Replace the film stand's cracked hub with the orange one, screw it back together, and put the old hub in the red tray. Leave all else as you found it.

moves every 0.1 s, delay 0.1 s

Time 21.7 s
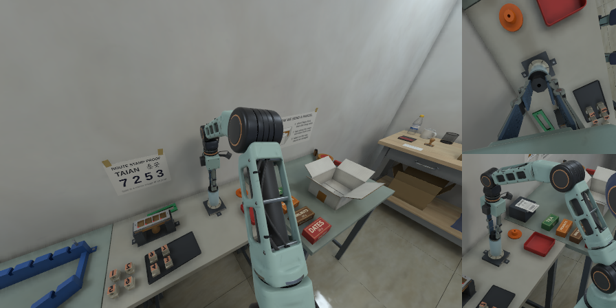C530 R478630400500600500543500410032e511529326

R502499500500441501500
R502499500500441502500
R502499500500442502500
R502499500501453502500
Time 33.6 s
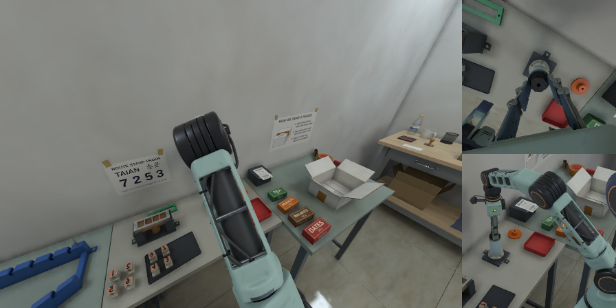C530 R478630400499600500544500590044e485532318

R499500500499558499500
R500500500500557499460
R500501500500539499460
R500500500500516500460
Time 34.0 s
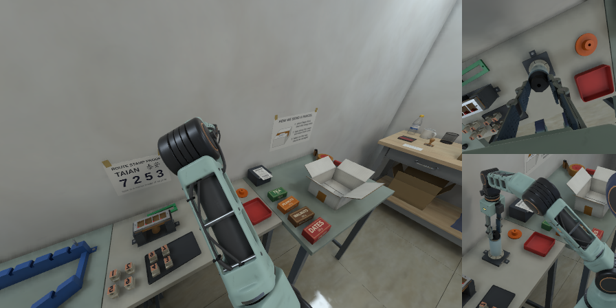C530 R478630400500600500597500523043e479535317

R500500500500503500464
R500500500
hold
R500500500500498500500
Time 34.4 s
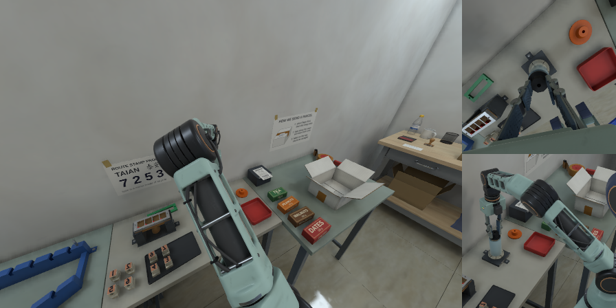C530 R478630400500600500600500509033e478535317

R500500500500480500500
R500500500500458500500
R500500500500446501500
R500500500500444501500
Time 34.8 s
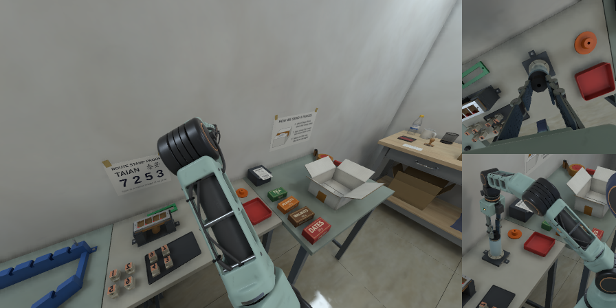C530 R478630400500600500592500540032e480534317

R500500500500444501500
R501500500500444502500
R501500500500444502500
R501500500500443501500
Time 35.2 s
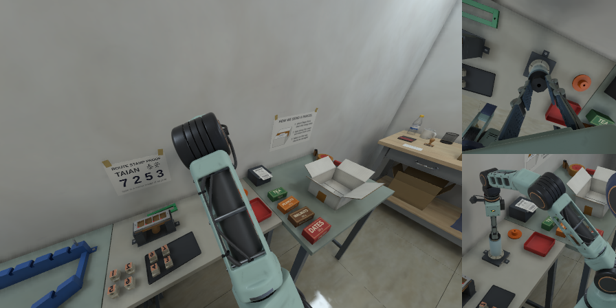C530 R478630400500600500531500595032e486532319

R501500500500443501500
R501500500500444501500
R501500500500444502500
R501500500500444502500
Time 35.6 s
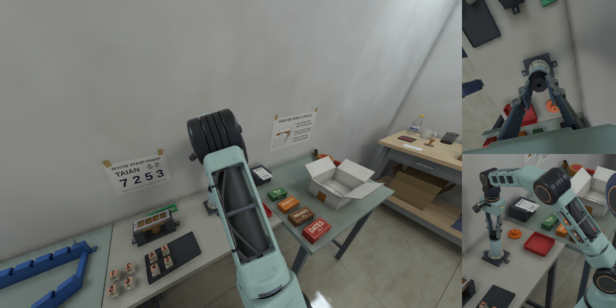C530 R478630400501600500448500585032e492530320

R501500500500444502500
R501500500500444502500
R501500500500443502500
R501500500500445502500
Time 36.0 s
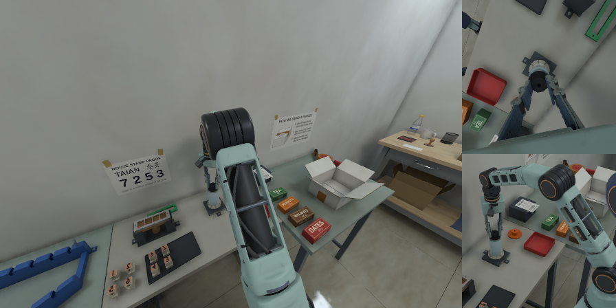C530 R478630400501600500401501516032e498529322

R501498500500463502500
R501496500500486501500
R500497500500497500500
hold
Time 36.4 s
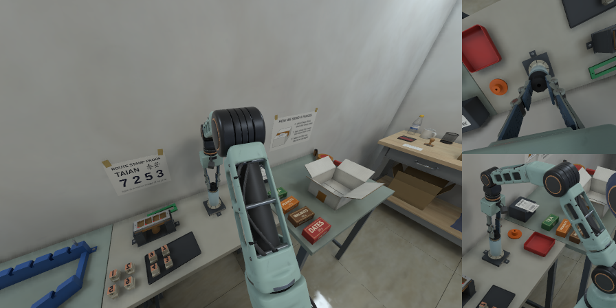C530 R478629400500600500408500462032e502528322

R500500500
hold
R500499500
R500494500
R501488500
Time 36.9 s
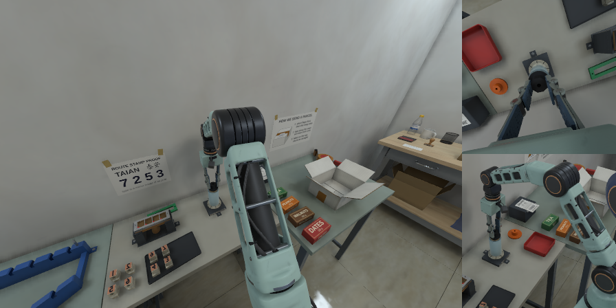C530 R478629400500600500408500462032e502528322

R506485494500499500500
R514486486
R524493475500498500500
R533501467499497500500
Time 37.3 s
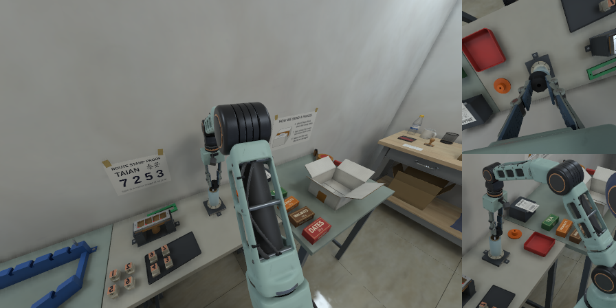C530 R481623397500600500408500461032e504524318

R536513464499496500500
R534523466499496500500
R528533471499497499500
R523541476500497499500
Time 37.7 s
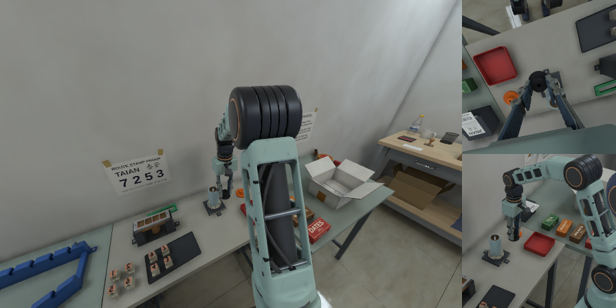C530 R495628382499600500410499456032e511517308

R517548483500497500500
R511550489500497500500
R506546494500497500500
R502538497
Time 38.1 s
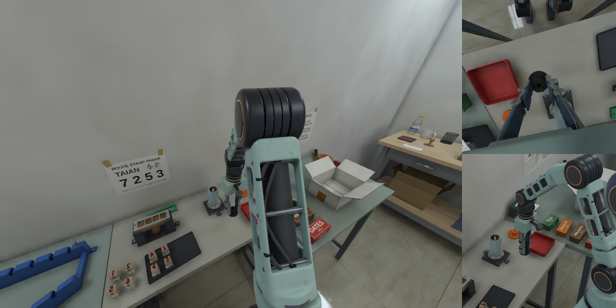C530 R503648374499600500412499452032e512519312

R501526499500499500500
R500514500
R500506500
hold
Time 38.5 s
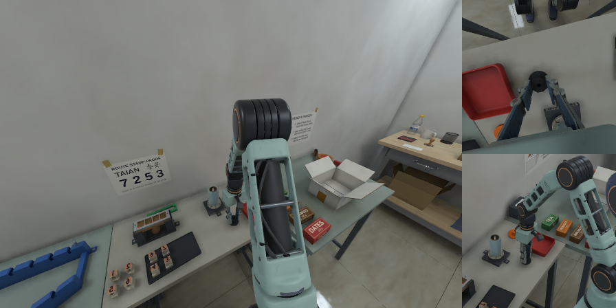C530 R503661373499600499413499450032e512524319

hold
R500500500500500500519
hold
hold
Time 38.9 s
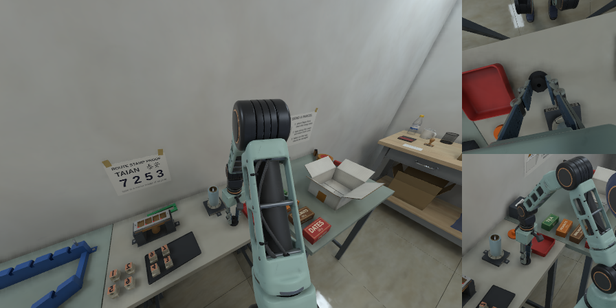C530 R503661374500600500413499450033e512524319

hold
hold
hold
R500496500
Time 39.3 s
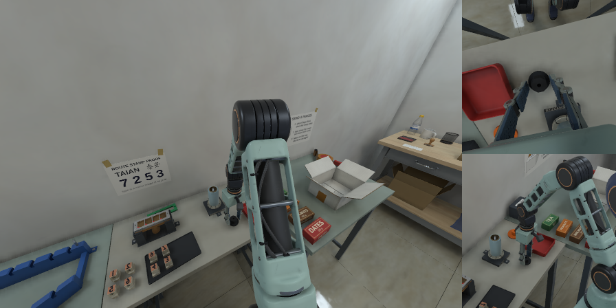C530 R503661374500600500413499450052e512524319

R500486500
R499473501500500500526
R497461503
R493455508
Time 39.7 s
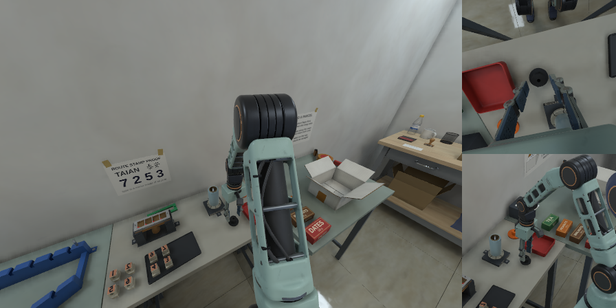C530 R503650374499600500413500450060e513519313

R486456514
R480461520
R474467526500501500500
R471476530
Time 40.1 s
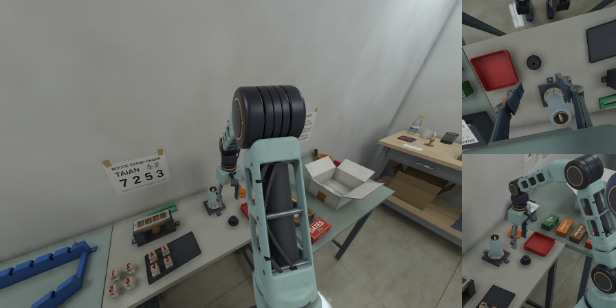C530 R497634381500600500413500450078e512517309

R467484533
R467492533
R470501529500500500500
R477508522
